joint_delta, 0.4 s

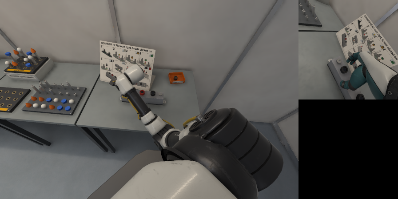R joints 17 7 104 -4 -85 16, 510 -298 975, 0 -1 -100, 96 -29 1, 65, tips 15 7 124, 23 87 125, 6 88 125, -10 41 61, -22 40 55. Torso joints 444. Base. Head -41 53. Camera 48 -53 1539, 45 -40 -80, -66 -75 0

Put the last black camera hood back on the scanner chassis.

R497403639410367448499t500500500i500499500m500499500r500501504l500499503 B500500500
